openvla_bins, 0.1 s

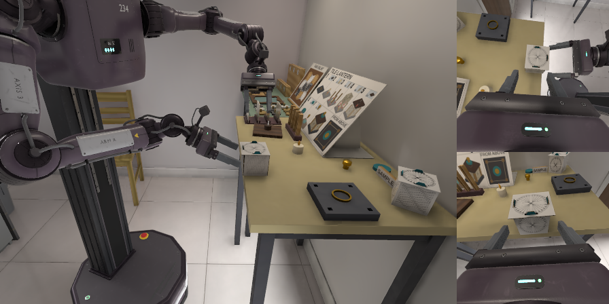R 21 6 740, 89 39 23, 3 45 -89, 104. L 98 -143 778, -1 97 -26, -100 -2 -4, 60. Base. Camera 1299, 3 -89 -45

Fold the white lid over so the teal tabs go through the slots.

127 128 128 128 128 128 242 128 127 128 128 128 128 139 128 128 128
